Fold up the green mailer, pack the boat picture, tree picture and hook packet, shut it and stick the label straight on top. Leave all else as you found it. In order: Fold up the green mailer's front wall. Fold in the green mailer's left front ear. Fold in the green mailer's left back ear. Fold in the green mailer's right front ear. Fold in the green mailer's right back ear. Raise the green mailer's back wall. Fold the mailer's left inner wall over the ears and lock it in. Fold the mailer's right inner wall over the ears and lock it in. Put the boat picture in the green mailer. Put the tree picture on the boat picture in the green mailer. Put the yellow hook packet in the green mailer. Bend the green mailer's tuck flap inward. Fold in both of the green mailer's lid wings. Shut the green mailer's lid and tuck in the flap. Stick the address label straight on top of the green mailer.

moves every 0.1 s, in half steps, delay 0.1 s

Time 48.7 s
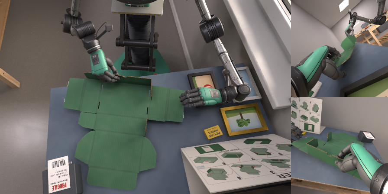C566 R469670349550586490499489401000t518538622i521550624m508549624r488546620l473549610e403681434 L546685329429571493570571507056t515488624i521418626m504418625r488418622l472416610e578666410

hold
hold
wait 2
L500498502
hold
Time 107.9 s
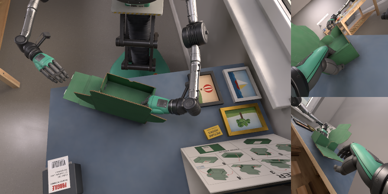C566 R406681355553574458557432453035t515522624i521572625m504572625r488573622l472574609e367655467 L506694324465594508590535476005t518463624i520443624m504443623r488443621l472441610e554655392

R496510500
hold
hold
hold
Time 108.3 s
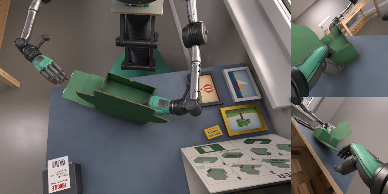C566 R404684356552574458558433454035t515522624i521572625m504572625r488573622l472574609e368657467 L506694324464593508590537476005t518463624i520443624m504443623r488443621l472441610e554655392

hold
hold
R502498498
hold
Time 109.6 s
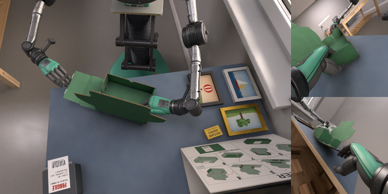C566 R409688354552574458557433454041t515518624i520571625m504576625r488577622l472579609e370660465 L506694324464593508590536476005t518463624i520444624m504443623r488443621l472441610e554655392

R524500496502498502500i502510500 L494510499497498486500
R515496495i502507500 L494510501496498481500
R511492495500496502500e495492491 L494510501496498479500
R511492493e495492489 L492510501496496478500
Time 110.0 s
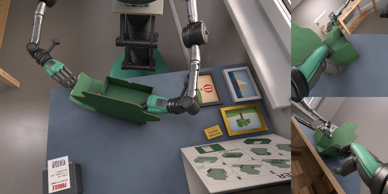C566 R415688353553574458558433454051t515515624i521582625m504580625r488580622l473582609e370661464 L506694324474596506593527475005t518464624i520444624m505444623r488444621l472441610e554655393

R513490493500496500500i501501500 L492510501496498478500
R513490493i501500500 L492510501496498478500
R513490495t500496500i500503500m500503500r500503500l500503500 L492510501496498479500
R517484494t500495500i500505500m500504500r500505500l500505500 L492508501497498486500
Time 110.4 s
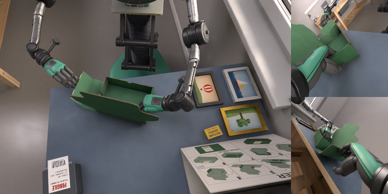C566 R417686352554574459559433455051t515515624i522582625m504580625r488580622l473582609e370660462 L505695324489599502596511475005t518464624i520445623m505444623r488444620l473443609e555655393

R525474492500498500500t500495500i500506500 L494508501499500494500
R533466489 Lt500483493i501506498
R541466490500496500500i500504500
R548466487500494500500 Li500506498
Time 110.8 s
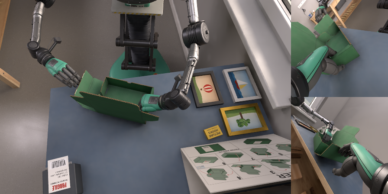C566 R422682351554574460559433456060t515510624i521585625m504584625r488585622l473587609e369659461 L505695324495600500597504475005t518465624i520445623m505445623r488445620l473443609e555655393

R550468485500494500500i500502500 Lt500483494
R554472481500494500500e502494464
R556478482500494500500i500501500 L498508500
R558486480500492500500i500500499
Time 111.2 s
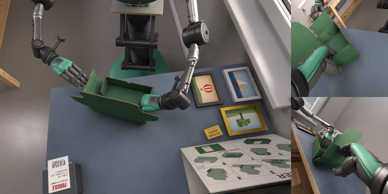C566 R432675348556574462561433458061t515509624i521587625m504584625r488585622l473587609e369658455 L505695324495600500597505475005t518465624i520445623m505445623r488445620l473443609e555655393

R560492482500492500500i500499500
R560502480503490506500
R558510480507486513500
R553524477508484517500
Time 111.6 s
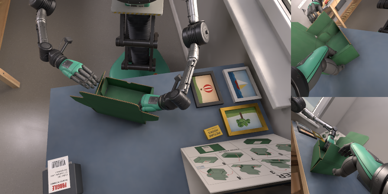C566 R444673345557575466565434461061t515509624i521586625m504584625r488585622l473587609e372660446 L505695324495600500597505475005t518464624i520445624m505444623r488445620l473443609e555655393

R546536479510484521500i500499500
R534544483511482525500
R521544488511484527500
R509532493508490519500
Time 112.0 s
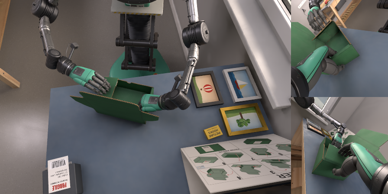C566 R453680341549584478577446466060t515509624i521585625m504583625r488585622l473587609e378660434 L505695324495600500597505475005t518464624i520445624m505444623r488445620l473443609e555655393

Ri500499500m501501500
hold
hold
R500502498m500500501
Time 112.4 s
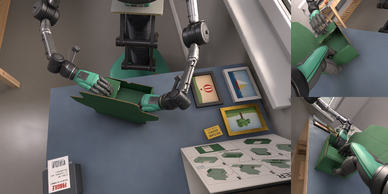C566 R454684341543589483583454468061t515509624i521585625m504585625r488585622l473587609e379659430 L505695324495600500597505475005t518464624i520445624m505444623r488445620l473443609e555655393

hold
R500504496503496506500t500506500i500495500r500495500l500495500
R503510492506492517500
R503514488510490525500t500501500i500499500r500495500l500496500
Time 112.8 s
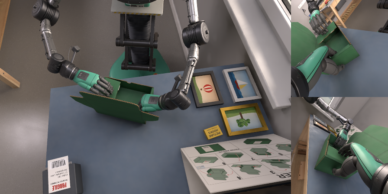C566 R454684341543589483583454468061t515509624i521584625m504585626r488585622l473587609e380659430 L505695324495600500597505475005t518464624i520445624m505444623r488445620l473443609e555655393

R503516488509490529500t500505500i500498500m500498499
R501514490509490529500
R501512494507492527500t500507500i500496500m500496500r500499500l500497500e514476465
R499512494507494527500t500505500i500495500m500496500l500496500e511476469
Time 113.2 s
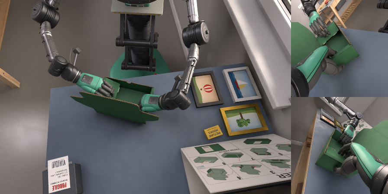C566 R455686339528596491591471472053t515515624i521581625m504584625r488579622l473582609e383656422 L505695324495600500597505475005t518464624i520445624m505444623r488445620l473443609e555655393

R498512496507494527500t500505500i500495500m500496500r500499500l500496500
R500514496507494529500i500495500m500496500l500496500
R503514494509494531500t500504499i500495500m500496500r500499500l500496500
R501518494508496535500t500505499i500495500m500496500
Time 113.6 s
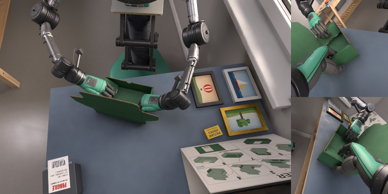C566 R454689339508600498597492476042t515521624i521577625m504579625r488578622l473577609e386651416 L505695324495600500597505475005t518464624i520445624m505444623r488445620l473443609e555655393

R499520494508496537500t500505499r500499500l500497500
R494518495507496531500i500496500m500498500
R494512497504498521500t500504500i500496500m500498500r500499500l500497500
R494506499m500497500 Lt501483494m499501500r500501500
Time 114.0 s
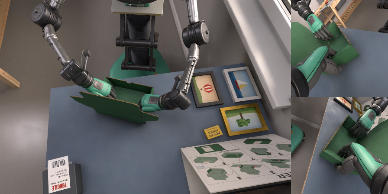C566 R453692338485599503597516479034t516525623i521573625m504575625r488577622l473573609e392648409 L505695324495600500597505475005t518464624i520445624m505444623r488445620l473443609e555655393

R494502499t500503500i499496499r500499500l500497500
R494500499500500498500t500503500i499496500m500497500l500497500
R496502500500500496500i500495499r500499500
R496500500t500503499l500498500
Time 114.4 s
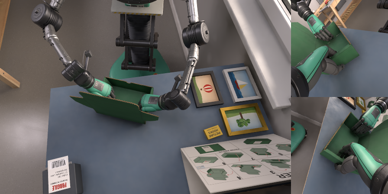C566 R452693338481598504596519479028t515529624i521571625m504572625r488576622l473569609e392647408 L505695324495600500597505475005t518464623i520444624m504444623r488444621l473443609e555655393

R496500502498500496500t500504499i500494499m500497500r500499500l500498500
R494500501498498496500t500505499i500493499r500498500
R494500501499500492500t500506499m500496499 Li500508497m501503499r501503499
R492500499499500490500t501507498i500492498l500499500
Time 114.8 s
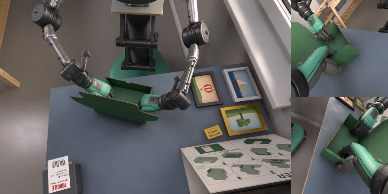C566 R451693339484599503597516479026t515530623i521571626m504571626r488575622l473567609e391648409 L505695324495600500597505475005t518463623i520444624m504443623r488444621l473443609e555655393

R494500501497500488500t501508498i500491498m500495499r500498500
R494500499t501508498i499490498m500495499l500499500
R496500500498500496500t501509498i499490498r500498499
R498500500500500498500t501510497i499489497m500494498r500498499l500499500
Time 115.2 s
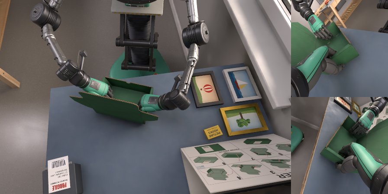C566 R451693339491600502597509479023t516532623i521570625m504570625r488573622l473566609e389649412 L504695324495600500597505475005t518463623i520444624m505444623r488444621l473443609e555655393

Rt501511497i500488497r500498500l500499500
R498500500t501512496i500487497m500493498r500499500
Rt502513496r500499500
Rt502514496i499486497r500498500
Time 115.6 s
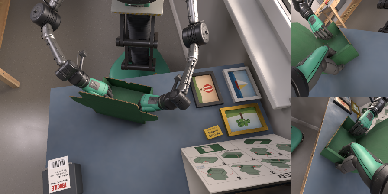C566 R451693339492600502597508479022t515533623i521569625m504569625r488571621l472565609e389649412 L504695324495600500597505475005t518463623i520444624m505444623r488444621l473443609e555655393

R496500500499500494500t502516495m500493498
R496500502497500486500t502517494i500485496m500492497r500498500l500499500
R496500502496500481500t502518493i500484495m500491497r500498500
R496500502496500481500t502519493i500483495r500498500l500499500
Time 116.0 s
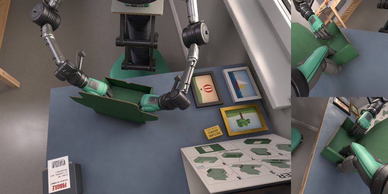C566 R450693339496600501598504479020t515533623i521569626m504569625r488569621l472565609e388650413 L504695324495600500597505475005t518463623i520444624m505444623r488444621l473443609e554655393

R496500500498500482500
R496498500498500482500t503520493i499483495r500497500l500499500
R498498500496500481500t503521492i499483495m501492498
R498498500496500481500t503522491r500497499l500499500
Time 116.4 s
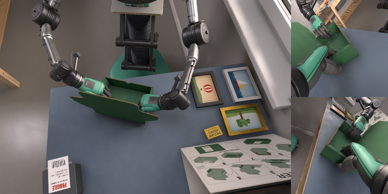C566 R450693339508600499597491479015t515536622i521565625m504566625r488567621l472564609e386653416 L504695324495600500597505475005t518463623i520444624m505444623r488444621l473443609e555655393

R500500500497500488500t503523491i499484495m501493498r500497499l500498500
Rt503523490i499484494m500493497
Rt503523490i499484494m500493497
Rt503523490i500486495r500498500l500498500
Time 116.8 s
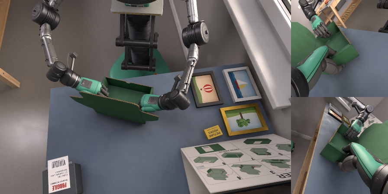C566 R449692339517599496596483479007t516539622i521560625m505562624r488563620l472563609e385654419 L505695324495600500597505475005t518464624i520444624m505444623r488444621l473443609e555655393

Rt503524489m500495499
Rt504526488i499484494m500494499
Rt504526487m500494498r500498500l501498499
Rt504527486i499483493m500494497l501497499
Rt504528485m500493497r500498500
R508502499501500508500t504529484i500482492r500498499l500499500
R510506499506500523500t504530484r500497499e508480479
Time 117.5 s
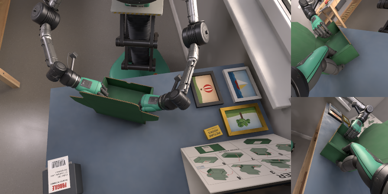C566 R449692339517599496596483479004t516540622i521558625m504559624r488560621l472561609e385654419 L505695324495600500597505475005t518464624i520444624m505444623r488444621l473443609e555655393

R512508497508500535500t504531483i498481492m501493497l500498500
R512512497508500539500t504532482i497481491
R512518499508500537500t505533481
R510524497507500535500t505534480i499481491m500493497l500498500
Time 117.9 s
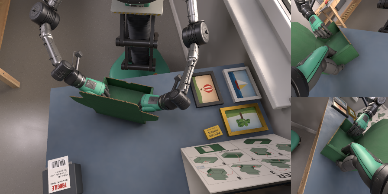C566 R449693339501600500598499479003t516540622i521558624m504558623r488559620l472559609e387650414 L505695324495600500597505475005t518464624i520444624m505444623r488444621l473443609e555655393

R508532497507500531500t506536479
R506538497507500527500t506537477i503481491m500493497r500498500 Lr500502499
R504540496506500519500
hold
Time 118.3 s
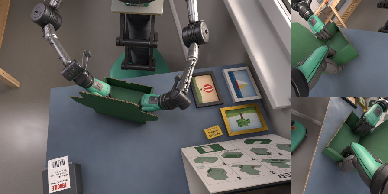C566 R450694339478597504595523479003t515537623i517555622m504556622r488557620l473557609e392647408 L505695324495600500597505475005t518464624i520444624m505444623r488444621l473443609e554655393

Ri503485494m500496499r500498500l500501500
hold
hold
Rr500498500l500499500
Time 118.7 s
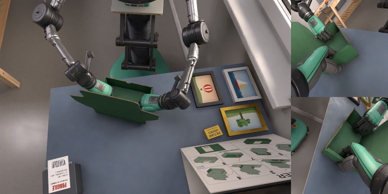C566 R451694338475597504594526480004t516536623i520554621m504555622r488555620l473558609e394647407 L505695324495600500597505475005t518464624i520444624m505444623r488444621l473443609e554655393

hold
R500528502
R500516500t505540477r501497499l500501500 L500498498t503483493m500503498r500501500
R500502498 L507490495502498500500
R509494489504496502500 L517488492500492500500
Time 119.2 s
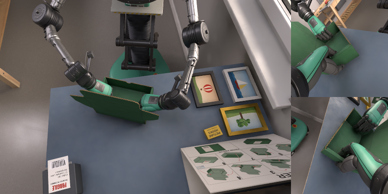C566 R451694338474597505594526480004t517536623i521554622m504555622r488555620l473558609e394647407 L505694324495600500597505475005t518463623i520444624m505444623r488444621l473443609e554655393

R518490480502492502500 L529488491500486500500t502484494r500503499
R527490471500486504500i499482492m501494497l500499500 L537494494500484500500e531500509
R532492463500484504500 L539494492500484500500
R535496457500482502500 L537496492500484500500
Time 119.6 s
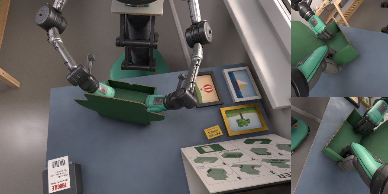C566 R455693334474596504596527487004t517537623i519556623m504557623r488556621l473558609e398645403 L510693323495600500598505483005t518463623i520444624m505443623r488443621l473442609e558656394

R533498457500484502500 L533498491500486500500
R521500472500490502500 L521500496500490500500
hold
R502500500 L500498502
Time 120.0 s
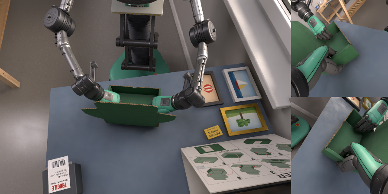C566 R460692327473596502596527496004t516537623i517556623m505557623r488556621l473557609e410642397 L516693321495600500599505491005t519463623i520444624m505443623r488444621l473443609e563656395

hold
hold
B501497503
B506487512
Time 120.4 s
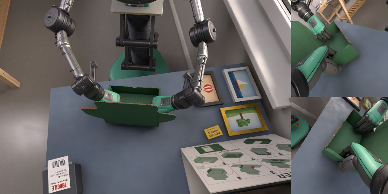C566 R460692327473596501596527496004t516537623i517556623m505557623r488556621l473557609e411642397 L516693321495600500599505491005t519463624i520444624m505443623r488444621l473443609e563656395

Rt505538478i503481491l500501500 B512472524
B518458536
B521449544
B524445549
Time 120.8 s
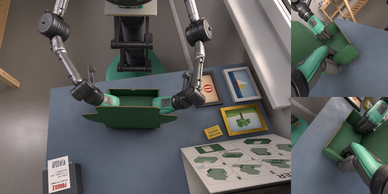C566 R459692321473596499596527503004t515537623i517555622m505556622r488555621l473558609e405642389 L515693320495600499600505499005t519463624i520444624m505444623r488444621l473443609e558656397

Rt506538478i503481491r500496498l500499500 B523446548
B521452543
B516462534
B510476522
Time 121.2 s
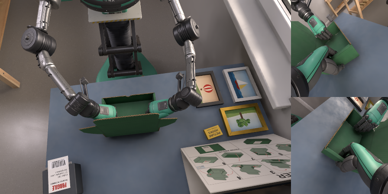C566 R457692310474596496595526515004t516537623i519555623m505556622r488555621l473557609e395642371 L512693316496600499599504511005t519463624i520444624m505444623r488444621l473443609e545656398

hold
hold
hold
L500498500
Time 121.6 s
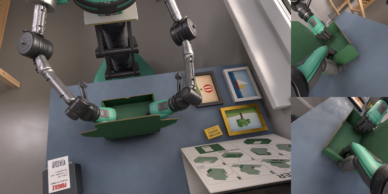C566 R458692309474596495595527517004t516537623i519555623m505556622r488555621l473557609e393642366 L513693316495600498599505514005t519463624i520444624m505444623r488444621l473443609e542656398

hold
hold
hold
hold
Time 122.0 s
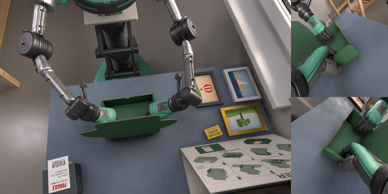C566 R457692308474596496595527517004t516537623i519555623m505556622r488555620l473557609e393642366 L512693315496600499599505514005t519464624i520444624m505444623r488444621l473443609e542656398

hold
hold
R498508500500500500500 L498508500
R500514500t504530486i501486494m500495498r500498499 L500514500t501488496i500506498m500502499
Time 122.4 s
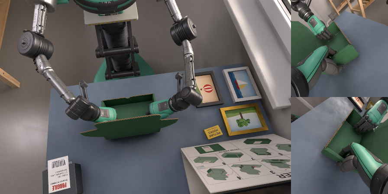C566 R457692308474596495595527517004t516537623i519555623m505556622r488555620l473557609e393642366 L513693316495600498599505514005t519464624i520444624m505444623r488444621l473443609e542656398

R500512502t501511496i501495498m500498499r500499500 L500512502t500496499i500502500m500501500r500501500
Rt500499500i499500500m500501500r500501500l500501500 Lt500501500i500499500m500499500r500499500l500499500
R500500502i499501500m500502500l500502500 L500498502t500501500r500498500l500498500
R500494500500500500500t500499499i499502500m500503500r500502500l500503500 L500496500t500501500i500498500m500498500r500498500l500497500
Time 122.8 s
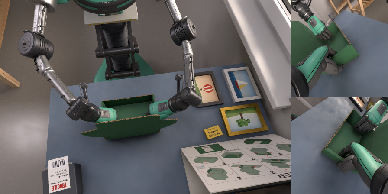C566 R457694308474597496595526517006t516535623i520556623m505557622r488556621l473557609e393643366 L513694316495600498599505514007t518465624i520443624m505443623r488444621l473443609e542656398

R498474498501500490500i500502500r500503500 L502482500t500502500i500498500m500497500r500497500l500497500
R496452498504500478500i500502500m500501500 L502464500500502502500i500498500r500498500
R492436497505500468500m500499500 L502438500500502504500m500499500
R492428497506498462500t499500501i502506502m499504502r500505501l499506500 L500422500499502506500r500499500
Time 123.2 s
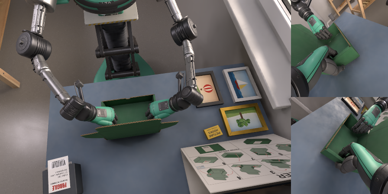C566 R457688308483599497597517518010t516534623i519559623m505559623r488559621l473560609e391643366 L513690316495600498599506513012t518467624i520441624m505440623r488441621l473440609e542656398

R492424495508498461500t500506499i502502501m499503502 L502412500501502508500t499501500i500498500m500499501r500496500l500495500
R490428495508502463500t500509498i501500500m500502501 L504418502499500508500t498504500i500495500m500496501r500494500l500492500
R468448497503516472500t500503499i500499500m500501500r500503500l500503500 L511438511495486506500t497508500i500491501m500492501r500491500l500491500
R444470500500530482500t499492502i500505501m500505501r500505500l500504500 L520464524490472503500m499492501l499493500
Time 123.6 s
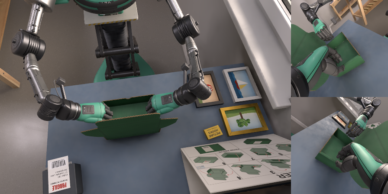C566 R456674307509600501598491518007t516540622i521561624m504562624r488563621l472566609e385643367 L513673316490599497599511513018t517470624i520437624m505437624r488436621l473433609e543651396

R429482503497536488500t499485503i501508502m500507501r500506500l500505500e404516538 L525478535488464503500
R427482505497538488500t499487502m500506501l500504500 L524480537485462505500
R427482503497540488500 L525480535485462505500i501499500
R427484503499540488500i500501500 L527480533487462505500e545522575
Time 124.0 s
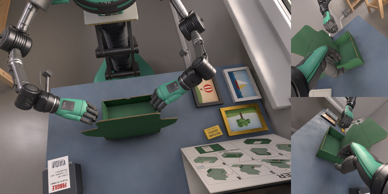C566 R443669308518598496598482493027t515526624i521568626m504569625r488569621l472571609e368646374 L517669322489598486592515535029t515475624i520431625m504431625r488430621l472428609e553658408

R429484503499538488500 L527480533487462505500
R429484503497538490500 L527482533487462505500
R429484503497538490500 L527486531490464503500
R429484503497538488500 L529486527494464503500
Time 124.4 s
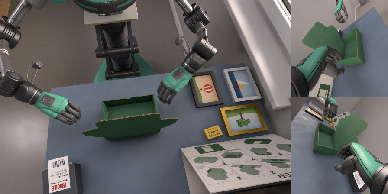C566 R431667308524597490592474470029t515525624i521569626m504569625r488570621l473572609e353647385 L522665327491597475581521554030t515475624i521430625m504431625r488430621l472428609e561662423

R430484501497538488500 L532488523496462504500
R434484501497536490500 L534490522498462504500
R456490502499524494500 L536492518500462504500
L541494516502462504500
